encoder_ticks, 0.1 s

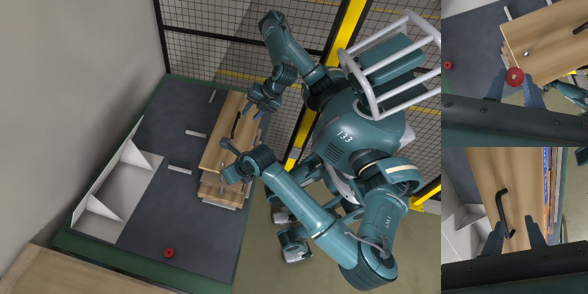R joints 133 37 -97 124 -74 95 15, 369 -135 329, 37 -16 -91, -85 33 -40, 36. L joints 115 41 -95 102 -70 68 -1, 484 82 306, 23 -42 -88, -88 -47 -1, 31. Torso joints 369. Base. Camera 591 491 985, -11 -60 -79, -99 16 1
3558,2468,945,3453,1205,3126,2214,36,3353,2519,962,3205,1256,2825,2035,31,369,0,0,2048

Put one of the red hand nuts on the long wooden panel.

3558,2468,946,3453,1205,3126,2213,36,3359,2470,971,3194,1252,2820,2077,0,368,0,0,2048
